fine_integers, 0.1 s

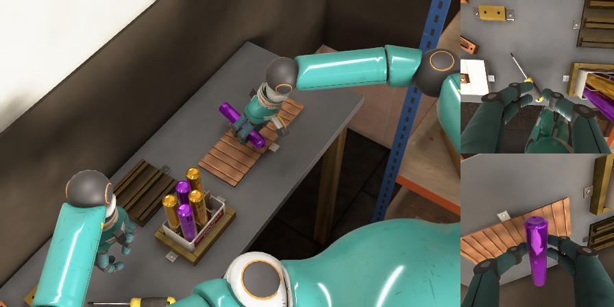R 552 130 96, 20 28 -94, -42 89 18, 26, tips 0 -22 145, 12 21 147, -12 21 146. L 277 460 158, 0 0 -100, 64 -77 -1, 13, tips 0 16 146, 12 -15 146, -12 -14 147. Base. Camera -278 298 1190, 58 -8 -81, -22 -97 -6
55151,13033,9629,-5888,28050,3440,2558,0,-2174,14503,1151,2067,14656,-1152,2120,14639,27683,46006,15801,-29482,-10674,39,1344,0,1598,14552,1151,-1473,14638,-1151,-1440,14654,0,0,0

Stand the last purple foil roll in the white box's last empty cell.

52869,14214,12989,-1311,28476,6321,1065,0,-538,13934,1151,719,14256,-1151,848,14249,27658,46012,15797,-29477,-10674,34,1431,0,1665,14610,1152,-1507,14616,-1152,-1472,14631,-4,-1,-1
